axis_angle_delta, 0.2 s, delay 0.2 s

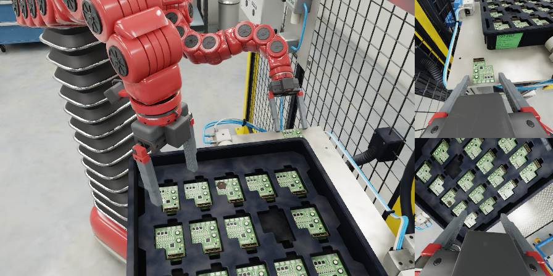R 636 -431 1198, 9 4 -100, -2 -100 -4, 80. L 653 46 1016, 56 -57 -60, -71 -70 0, 69. Camera 909 -714 1618, -45 62 -64, 81 58 0

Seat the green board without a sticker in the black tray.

right position: 0.0 0.0 0.0
left position: 0.0 0.0 -0.4
